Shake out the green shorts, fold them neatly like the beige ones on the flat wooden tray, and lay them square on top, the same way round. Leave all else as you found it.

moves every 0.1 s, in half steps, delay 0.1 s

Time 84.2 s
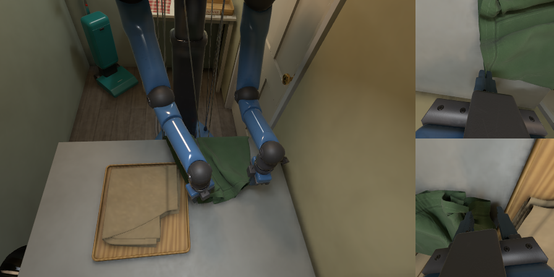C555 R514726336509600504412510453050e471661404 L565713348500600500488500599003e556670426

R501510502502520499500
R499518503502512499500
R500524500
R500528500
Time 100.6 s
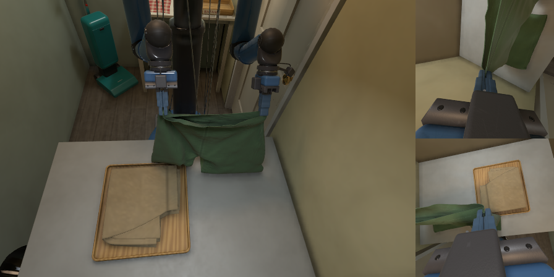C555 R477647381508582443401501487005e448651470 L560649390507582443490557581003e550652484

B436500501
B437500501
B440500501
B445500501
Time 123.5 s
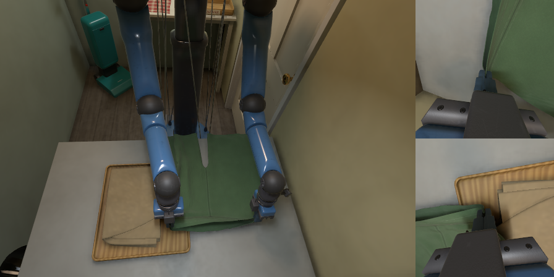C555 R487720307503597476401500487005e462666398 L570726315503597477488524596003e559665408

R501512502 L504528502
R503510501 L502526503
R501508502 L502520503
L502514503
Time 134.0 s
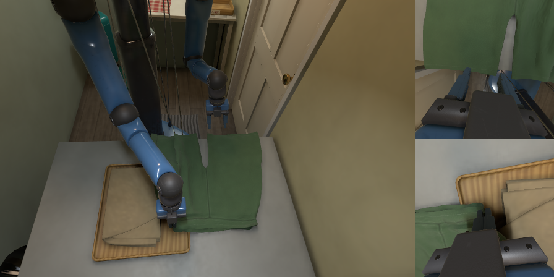C555 R489723308503597476401500488005e440669386 L530710414513597478401513497059e497684496

R493498500500506500500 B496487515
R492498498500506500500 B497488514
R492500498500506500500 B498489513
R494500499500506500500 B498489512
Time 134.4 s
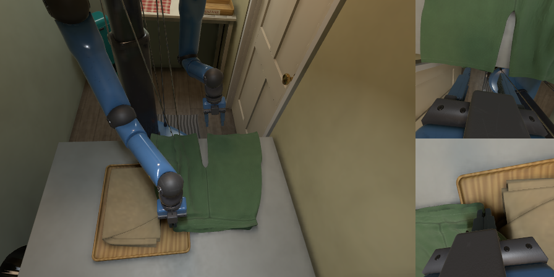C555 R489723308503597476401500488005e438669385 L527710416514597478401513493059e491684497

R494500499 B497490511
R493500500500504500500 B497491510
R493500500500504500500 B498492510
R496498500500504500500 B498493509
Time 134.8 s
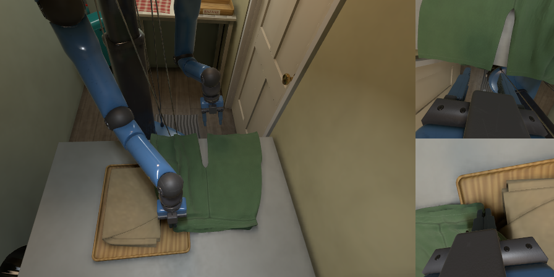C555 R489723308503597476401500487005e437669384 L525710417515597479401513490059e487684497

R497500499500504500500 B498494508
R497500499 B499494506
R497500499498502501500 B499495505
R497500499 B499496505
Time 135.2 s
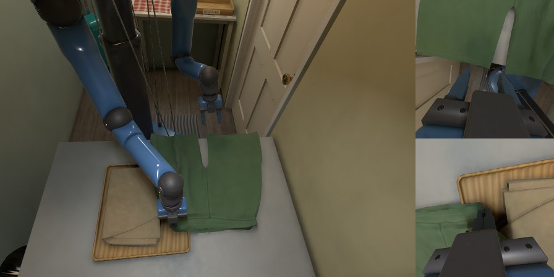C555 R489723308503597476401500487005e436669383 L524710418515597479402513488059e484684497

R498498501500502500500 B499497504
R498498501
B500499501
hold
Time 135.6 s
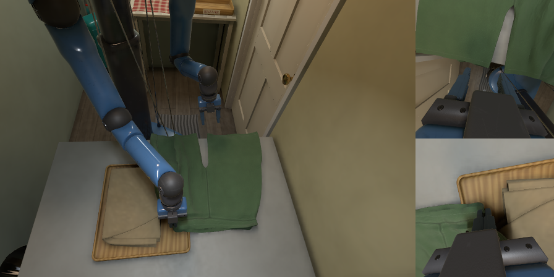C555 R489723308503597476401500487005e435669382 L523710419516597479402513487059e482684497

hold
hold
hold
L483500496501500502500
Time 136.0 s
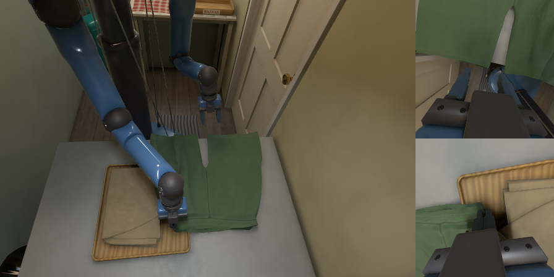C555 R489723308503597476401500487005e435669382 L523710419516597479402513487059e482684497

L466502491502500503500
L449502488504500507500
L438504485504500509497
L431506482504500509500
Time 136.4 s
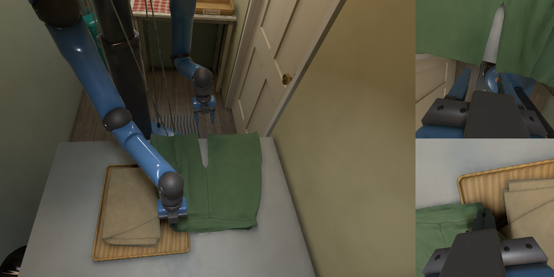C555 R489723308503597476401500487005e435669382 L513711416512598482401509487059e484685497

L429508482504502509500
L430510481504502509500
L430512481505500511500
L430512481507500510500
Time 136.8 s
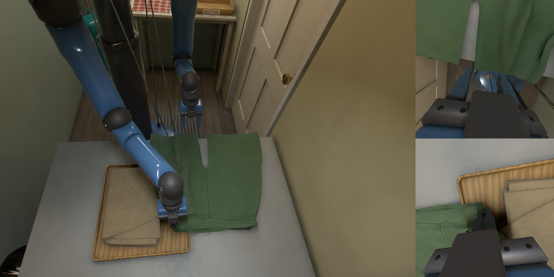C555 R489723308503597476401500487005e435669382 L499713413506599485401504487056e486685495

L432512480507500507497
L432514480508500505500
L434516479507500503500
L435518480508500502500
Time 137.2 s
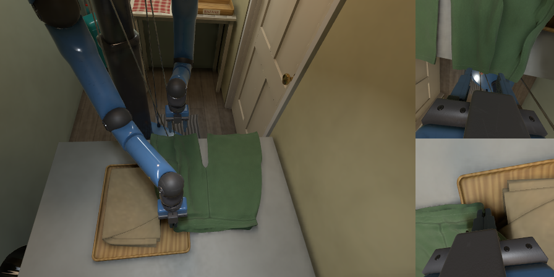C555 R489723308503597476401500487005e435669382 L484716408502600490401501487053e488685489

L436520479509500503500
L439522480508500502500
L442522480508500502497
L453518483507500503500
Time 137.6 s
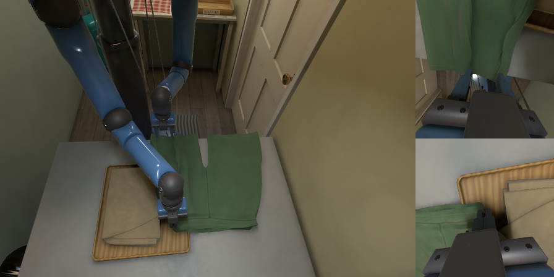C555 R489723308503597476401500487005e435669382 L470721404501600497401501487053e486685481

L466514488504500502500
L482508495
hold
hold
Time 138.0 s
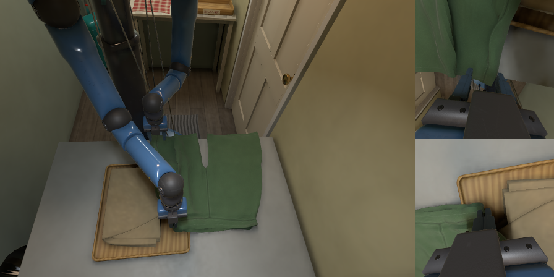C555 R489723308503597476401500487005e435669382 L464723401500600500401500487050e485685476

hold
hold
hold
L497506502500500500497
L496514505500500500492
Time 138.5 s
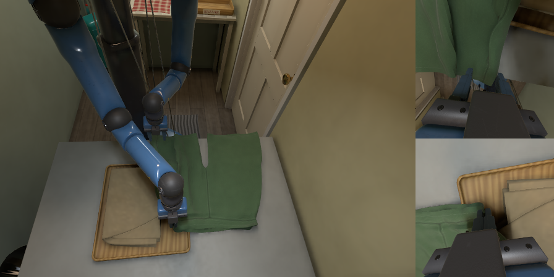C555 R489723308503597476401500487005e435669382 L464723401500600500401500487050e485685476

L495520508
L494524509500500500488
L494526509
L494524506
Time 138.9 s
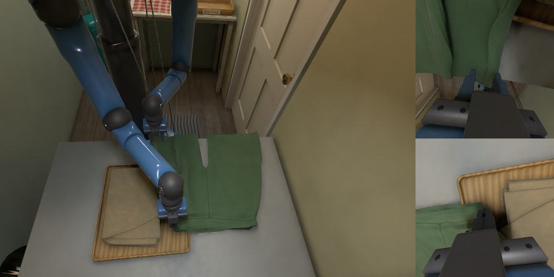C555 R489723308503597476401500487005e435669382 L463728403500600500401500487038e485685478

L496524505
L498524504
L499522503
L499518503500500500497
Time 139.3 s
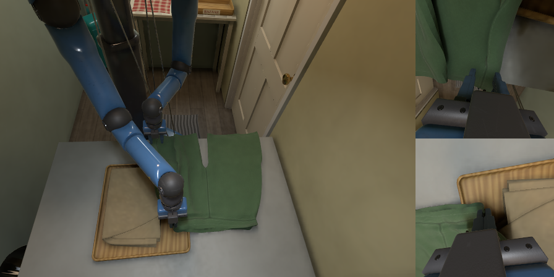C555 R489723308503597476401500487005e435669382 L462734404500600500401500487038e485685479

L499510503
hold
L500500500
hold
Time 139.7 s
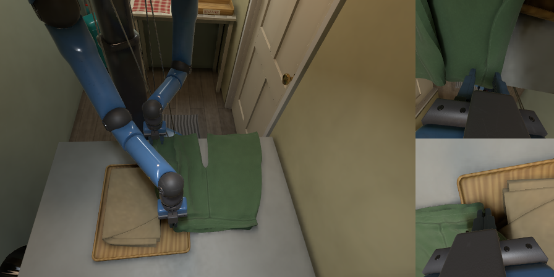C555 R489723308503597476401500487005e435669382 L462736404500600500401500487036e486685480

hold
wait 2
L500500500500500500496
hold
L500500500500500500495
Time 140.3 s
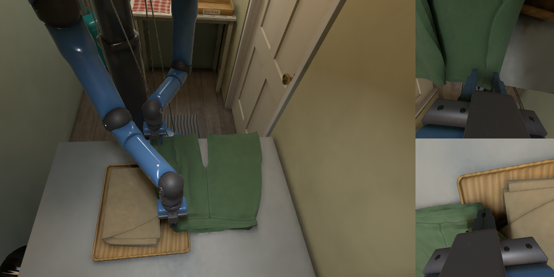C555 R489723308503597476401500487005e435669382 L462736404500600500401500487031e486685480

hold
hold
hold
L500500500500500500496
hold
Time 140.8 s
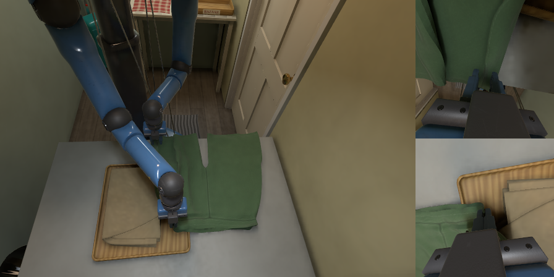C555 R489723308503597476401500487005e435669382 L462736404500600500401500487022e486685480

L500500500500500500495
hold
L500500500500500500495
hold
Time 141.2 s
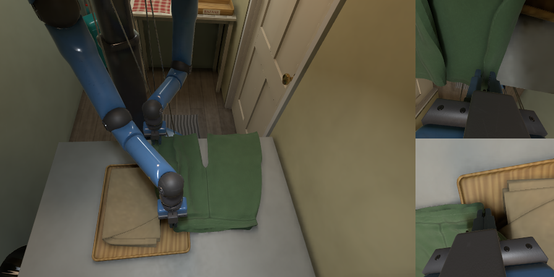C555 R489723308503597476401500487005e435669382 L462736404500600500401500487013e486685480

hold
hold
L500500500500500500497
L500500500500500500497
L500500500500500500497
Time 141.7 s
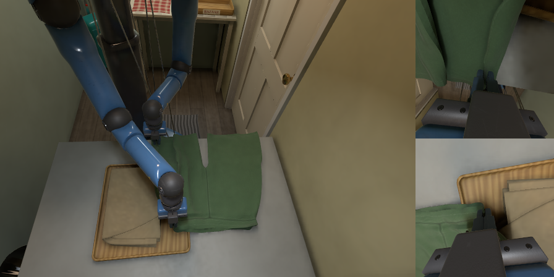C555 R489723308503597476401500487005e435669382 L462736404500600500401500487010e486685480

hold
L498500501500500500506
hold
hold
hold
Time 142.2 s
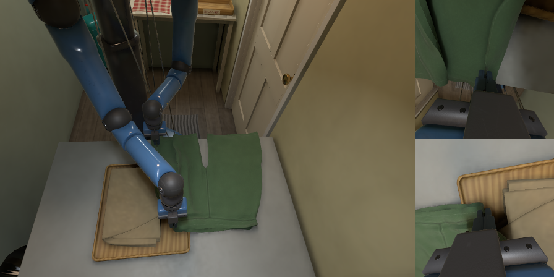C555 R489723308503597476401500487005e435669382 L462736404500600500401500487009e486685480

L500500500500500500497
hold
hold
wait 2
L501500502500500500506
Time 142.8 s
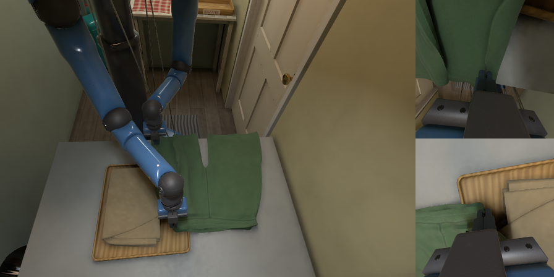C555 R489723308503597476401500487005e435669382 L462736404500600500401500487003e486685480

hold
L500500500
hold
hold
L500500500500500500497
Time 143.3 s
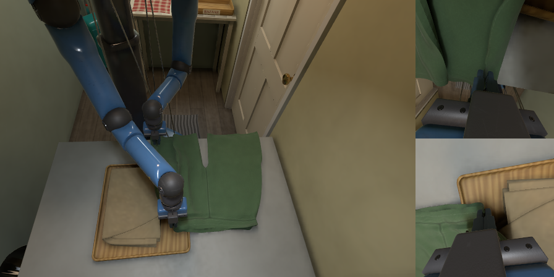C555 R489723308503597476401500487005e435669382 L462736404500600500401500487009e486685480

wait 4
L500500500500500500504
L500500500500500500495
hold
hold
hold
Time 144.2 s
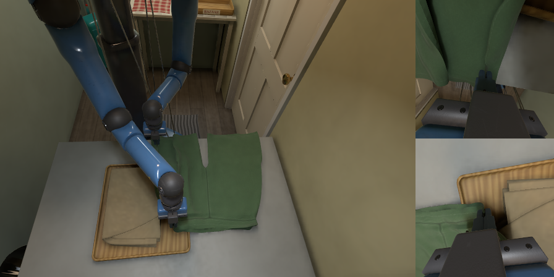C555 R489723308503597476401500487005e435669382 L462736404500600500401500487003e486685480

hold
hold
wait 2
L500488500498500501500
R500498500 L500474500495500503500
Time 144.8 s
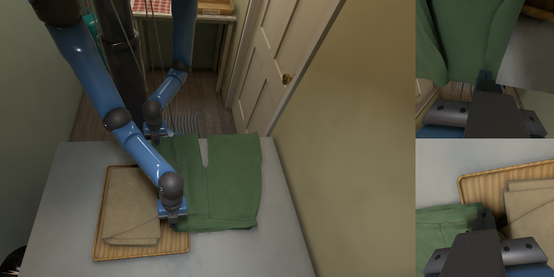C555 R489723308503597476401500487005e435669382 L462736404500600500401500487002e486685480

R500496500 L499462498493500504500
R503494501 L499454498492500505500
R503492501 L500446496492500505500
R503492501 L500442496490500507500
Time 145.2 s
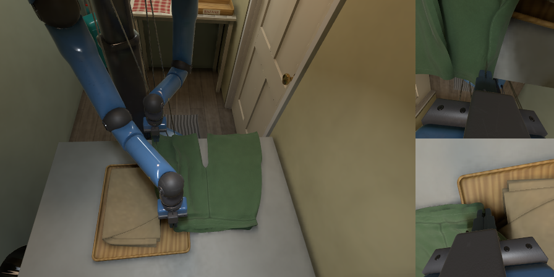C555 R490722308503597476401500487005e435669382 L462728404497600495401496487002e486685482

R504492500 L501440497490500507500
R506490501 L502440499490500507500
R506488501 L502442496487498509500
R508488502 L502444496482496509500
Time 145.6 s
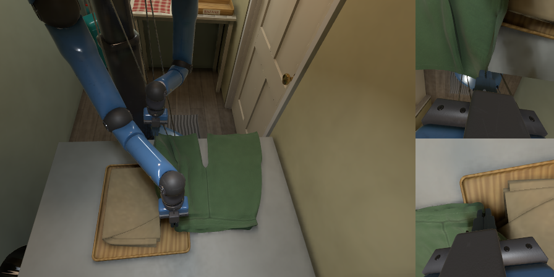C555 R491720308503597476401500487005e436669382 L462713403491599486401489488002e487685483

R510486501497500499500 L505442497480496510500
R511484502 L509442496480498510500
R512484504497500499500 L512446497482498509500
R514484503 L513450499482496509500
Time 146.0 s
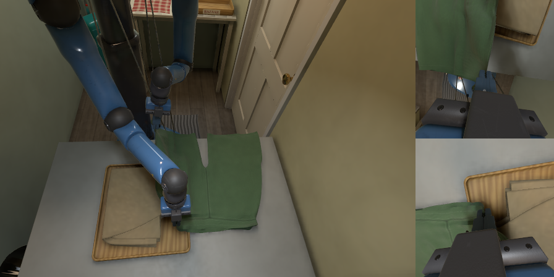C555 R493717308503597475401500487005e437668382 L464702402485595473403481487002e487685486

R516484502497500499500 L518456498481496508500
R517484501 L523464499480496506500
R518486502497502499500 L537472502482496502500
R519486504496502500500 L551478505486496497500
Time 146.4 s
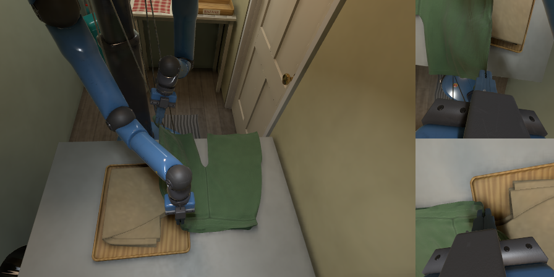C555 R496714309504596473401500487005e439667382 L468692402481589459404474488002e488685491

R521486503 L558484505488496496500
R518488502497500499500 L558488505491498497500
R516492502 L554490506491498497500
R513494501 L548494505492498495500
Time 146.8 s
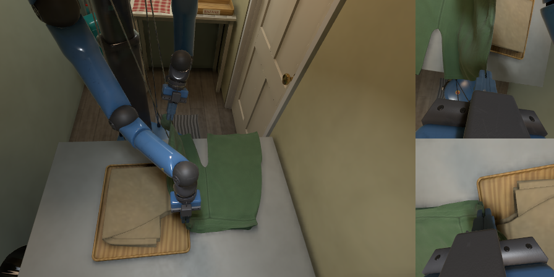C555 R500711309503595470401500488005e442666382 L480688403483586451404474488002e487685496

R511494502497500499500 L539496506493498497500
R508494502 L528498503
L516500502499498498500
R502498499
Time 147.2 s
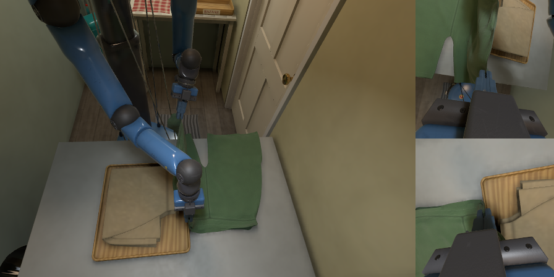C555 R503710310504595469401500488005e443665382 L489687404485583447404476488002e485684499

hold
hold
hold
L501498502498500501500
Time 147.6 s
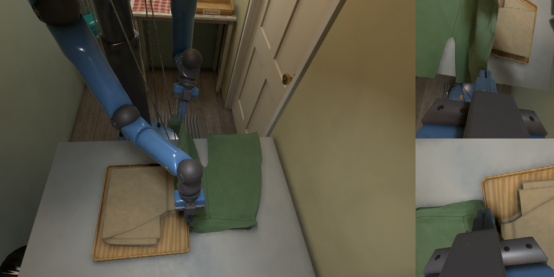C555 R503710310504595469401500488005e443665382 L489688404486583447404476488002e485684499

hold
hold
hold
hold
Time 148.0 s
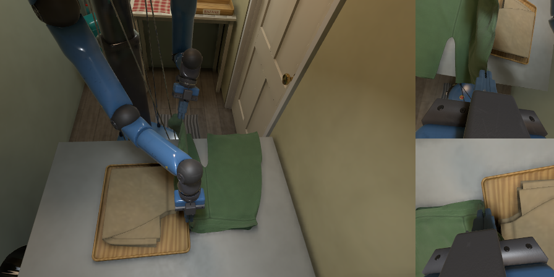C555 R503710310504595469401500488005e443665382 L490687404486583446404476488002e485684500

hold
B501501500
B505508500
B511520500
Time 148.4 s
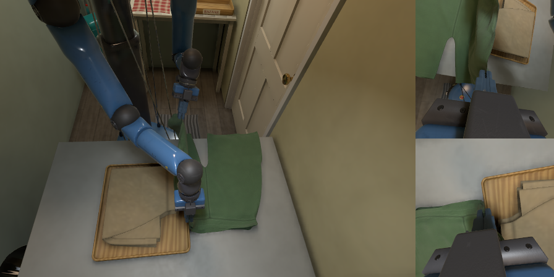C555 R503710310504595469401500488005e443665382 L490687404486583446404476488002e485684500

B518533500
L511502502 B523543499
B527549499
B529552500
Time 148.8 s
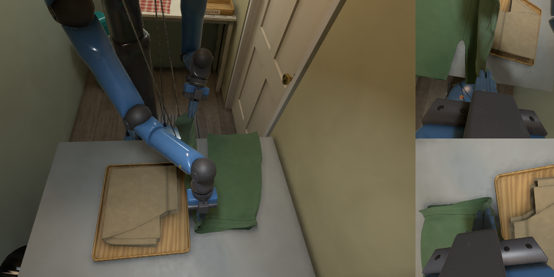C555 R517710311504595469401501488005e458665384 L503687406486583446404476488002e499684502

B529551500
B527548499
B523541499
B518532500
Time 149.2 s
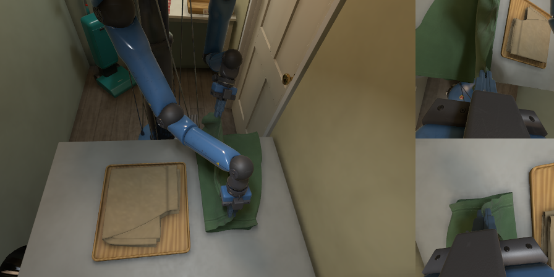C555 R546710315504595469401500488005e488665388 L533688410485583446404475488002e530684506

R496498500 B512521500
B505510500
hold
hold
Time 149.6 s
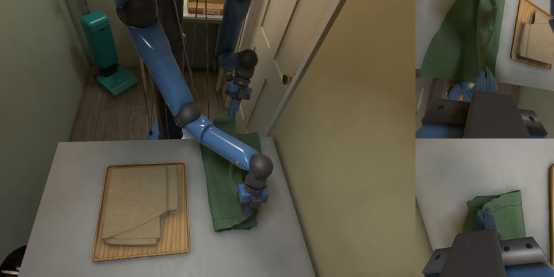C555 R556710317503595469401499488005e495665389 L543688411485583446404475488002e537684507

hold
hold
hold
hold
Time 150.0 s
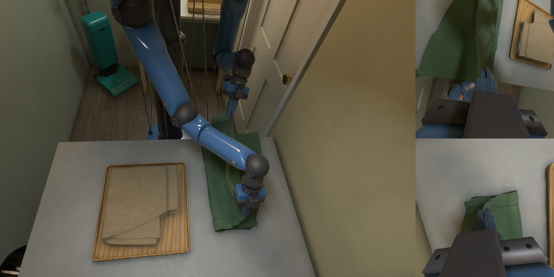C555 R554710317504595469401500488005e494665389 L540687411486583446404476488002e536684507

hold
hold
hold
hold
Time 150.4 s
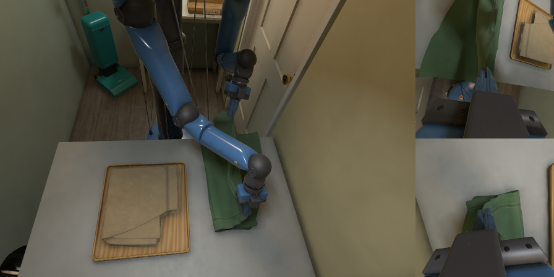C555 R555710317504595469401500488005e495665389 L541688411486583446404476488002e537684507

hold
hold
hold
hold
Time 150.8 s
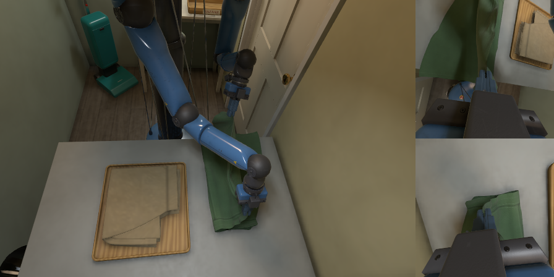C555 R555710317504595469401500488005e495665389 L541688411486583446404476488002e537684507

hold
hold
hold
hold
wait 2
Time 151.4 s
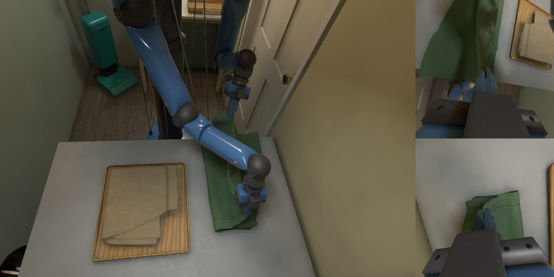C555 R555710317504595469401500488005e495665389 L541688411486583446404476488002e537684507

hold
R500500500 L511500502503500501500
R502502499498500501500 L525500503
R504502500499500503500 L538502504506502501500
R506504498498500504500 L547506506507502500500
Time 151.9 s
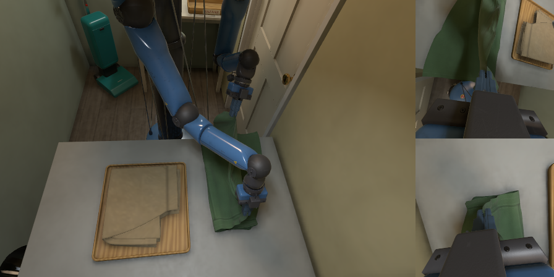C555 R555710317503595469401499488005e495665389 L545688411485584448404475488002e536684506

R506506498498500504500 L551510505510502501500
R506506498498500504500 L554512506510502501500
R507508500498500504500 L553514504510502501500
R509510499499500506500 L551518505512502500500
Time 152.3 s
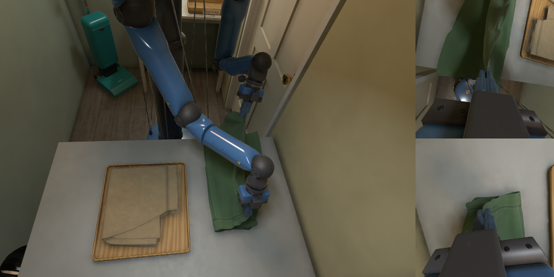C555 R557712316500594467401496488005e497663389 L558691413483588455404475488002e538685497

R509512499499500506500 L548526505512502500500
R509512499497500507500 L545532504512502500500
R510514501497500507500 L540538503512502500500
R512512500498500504500 L535542503511502498500
